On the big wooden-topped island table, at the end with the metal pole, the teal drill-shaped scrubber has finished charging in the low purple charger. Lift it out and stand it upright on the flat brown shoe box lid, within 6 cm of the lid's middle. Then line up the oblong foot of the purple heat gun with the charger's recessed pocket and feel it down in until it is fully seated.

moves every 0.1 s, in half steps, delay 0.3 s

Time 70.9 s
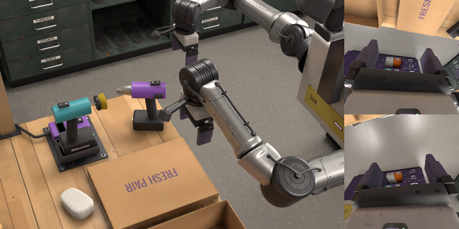C544 R512776602500600500458500591094e556751668 L517752492500600500458500591094e569740439

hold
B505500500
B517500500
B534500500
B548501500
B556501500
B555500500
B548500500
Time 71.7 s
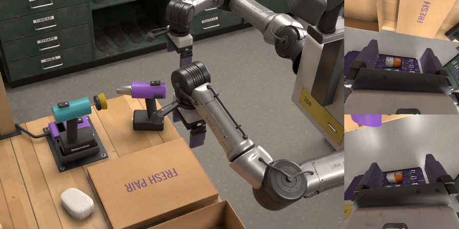C544 R502776598500600500458500591094e545751663 L507752487500600500458500591094e559740434

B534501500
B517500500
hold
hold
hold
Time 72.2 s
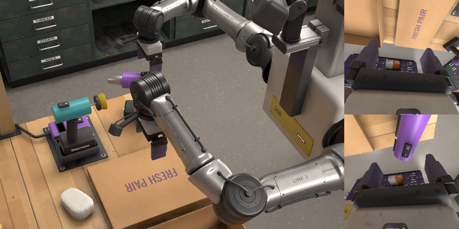C544 R482775588500600500459500591094e527751654 L487751478500600500458500591094e541740425

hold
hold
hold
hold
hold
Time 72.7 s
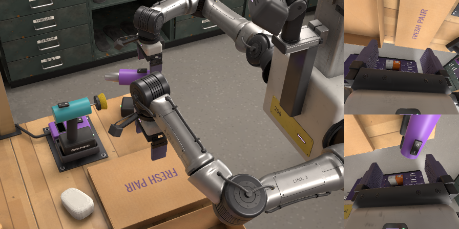C544 R482776589500600500458500591094e526751654 L488752478500600500458500591094e540740425

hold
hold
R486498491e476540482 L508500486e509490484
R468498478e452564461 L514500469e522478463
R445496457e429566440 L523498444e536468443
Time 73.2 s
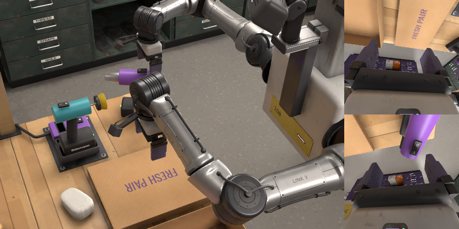C544 R482776589500600500458500591094e526751654 L488752478500600500458500591094e540740425

R430494446e423538429 L531498430e552460430
R418492439e422514427 L537500419e564454421
R414494439e429496427 L540500416e573446424
R413496437e432492425 L536500422e570448436
R413500437e439488427 L530500435e561456453
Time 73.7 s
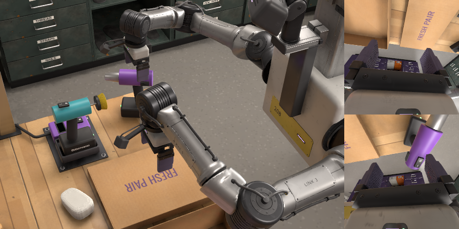C544 R468774579500600500458500591094e510763640 L494752465500600500458500591094e550732411

R413500437e445476429 L522498453e542472469
R411500438e449460430 L516498468
R411500438e456454431 L507500484
R412502440498498501500e459450428
R421500445e462458425
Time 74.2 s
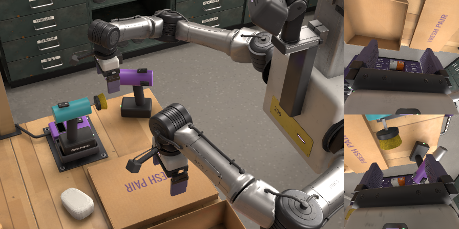C544 R446774563501600500458500591094e494757621 L501752449500600500458500591094e563723399

R430500452e470474428
R449502464501500502500
R465502475
R482502488
hold
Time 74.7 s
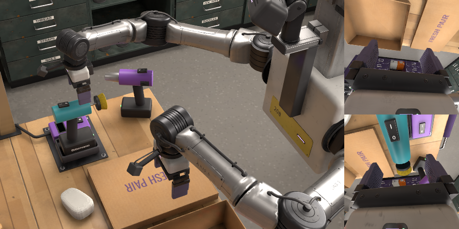C544 R428774551501600500458500591094e487749606 L501752449500600500458500591094e564723399

hold
R500502500
R498504501
R496516500
R494534496498500501487
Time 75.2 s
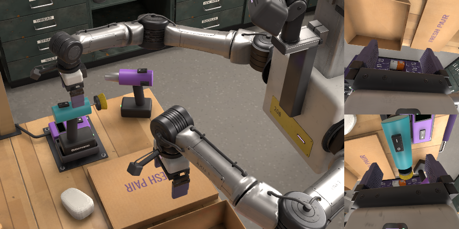C544 R425774548500600500458500591094e485748600 L501752449500600500458500591094e564723399

R492554495
R492564495
R492560497
R495548498501502502500
R497534499
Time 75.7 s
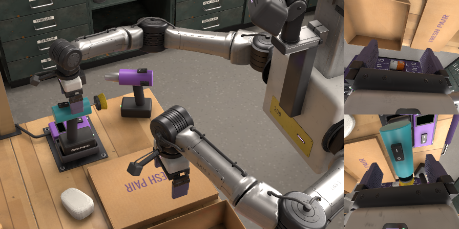C544 R424782548500600500458500591091e485751600 L501752449500600500458500591094e564723399

R500522500500500500460
R500512500500500500460
R500506500500500500460
R500504500500500500460
R498502501500500500460
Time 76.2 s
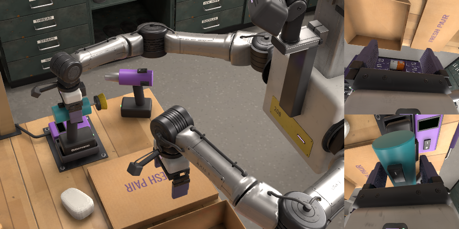C544 R423792547500600500458500591064e485757599 L501752449500600500458500591094e564723399

R498502501500500500490
R498502501500500500490
R498502501500500500490
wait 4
R500486500
R500468500
R504438499e498468501
R510420494e498462501 L498498501
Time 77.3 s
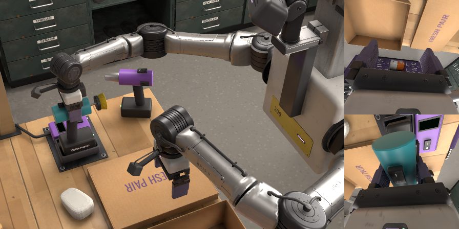C544 R423792547499600500458500591056e485757599 L501752449500600500458500591094e564723399

R538420477e500466506
R568444459
R590470445
R597490445e503492514
R599496444e501488508
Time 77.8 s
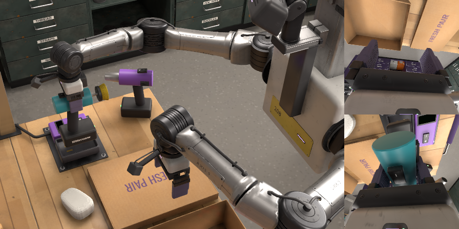C544 R428778544499600500458500591056e485750601 L501752449500600500458500591094e564723399

R597496445e499494498
R598498443e497506486
R599496440e496490484 Le501496497
R599500440499500498500e492478480
R599500444e492484473
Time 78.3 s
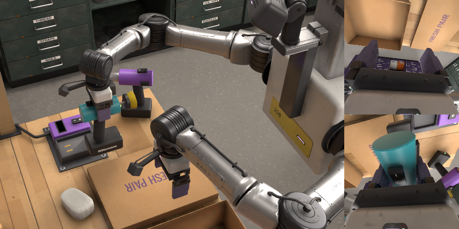C544 R450777531499600500458500591056e485750603 L502752449500600500458500591094e564724399

R598498443
R592506445
R572526455
R549542472
R525544486
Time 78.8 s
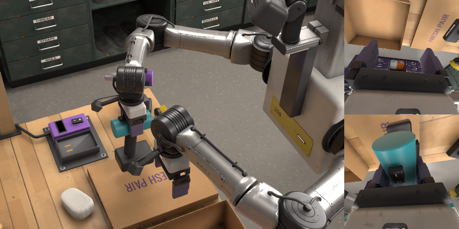C544 R475778517500600500458500591056e484748596 L502752449500600500458500591094e564723399

R509532495
R499514498
R497502499
hold
hold
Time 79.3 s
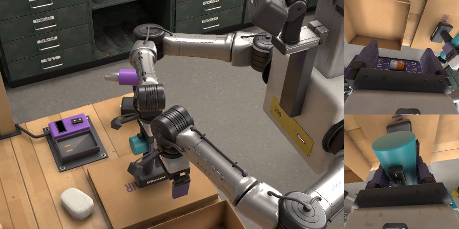C544 R487787510500600500458500591056e483753591 L502752449500600500458500591094e564723399

R500494500
R500498500
R500502500502500499500
R500504500
R499506498
R498506501
R498506501
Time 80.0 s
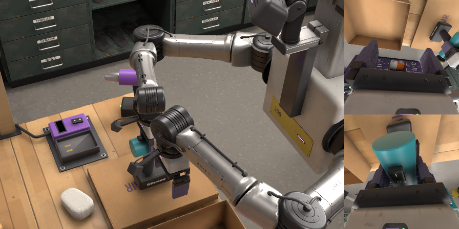C544 R487789510500600500458500591056e483754590 L502752449500600500458500591094e564723399

R500494500
hold
hold
hold
hold
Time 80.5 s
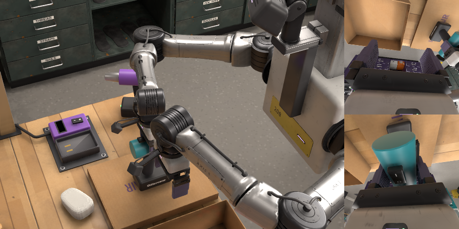C544 R487790510500600500458500591056e483755590 L502752449500600500458500591094e564724399

hold
R498500501500500500538
hold
R498502501
hold
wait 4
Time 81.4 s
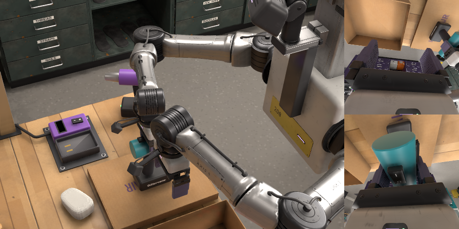C544 R487790510500600500458500591056e483755591 L502752449500600500458500591094e564723399

hold
R502500499
hold
hold
hold
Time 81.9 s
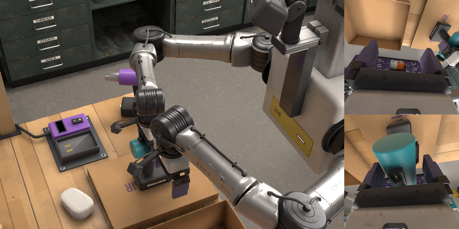C544 R487790510500600500458500591090e483755591 L501752449500600500458500591094e564723399

hold
R500480500
R500458500500498500500
R500436500500494500500
R499430503500488500500e497450499
R497432510500478500500e502436510
R495442519500468500500
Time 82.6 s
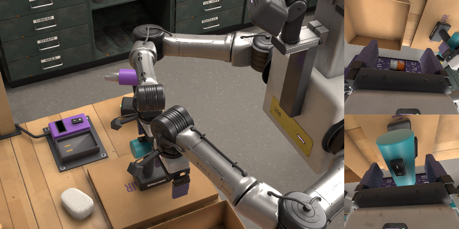C544 R487785510500600500457500590094e482753590 L502752449500600500458500591094e564723399

R492460533500462500500
R491474542500460500500
R489486549500460500500
R487494550500460500500
R487500548500462500500
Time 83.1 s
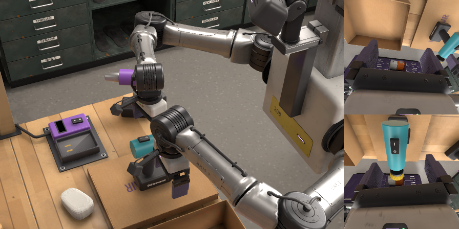C544 R486770515500600500437500577094e483742593 L501752449500600500458500591094e564723399

R488502547500462500500
R490502547500460500500
R490502545500460500500
R490502545502462499500
R490502545502462499500
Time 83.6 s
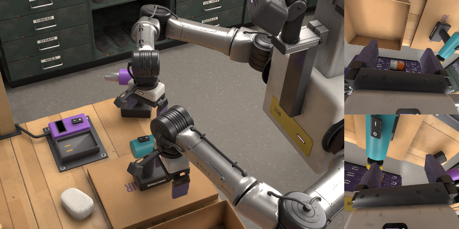C544 R483769527500600500414500551094e486743605 L501752449500600500458500591094e564723399

R489504543500460500500
R489504543500460500500
R489504543500462500500
R489504543500462500500
R491504542500460500500
